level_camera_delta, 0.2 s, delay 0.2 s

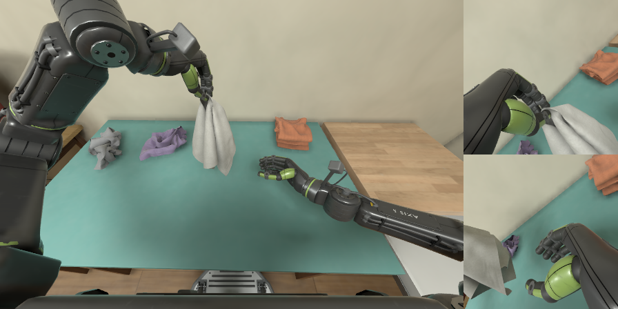R 101 403 305, -97 18 19, 22 18 96, 42, tips 15 18 124, 21 76 125, 4 75 126, -12 76 122, -27 79 109. L -66 187 368, 20 95 25, -36 31 -88, 0, tips 18 -42 123, 21 -55 126, 4 -52 124, -13 -49 121, -27 -52 109. Base. Head 0 48. Camera 1371, 0 74 67, 100 0 0

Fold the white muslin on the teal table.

R472507494483502520501t500500500m500500500r500500500l500500500 L500500500500500500501t500487495i499509497m500502499r500500500l500500500 B500500500 E501500
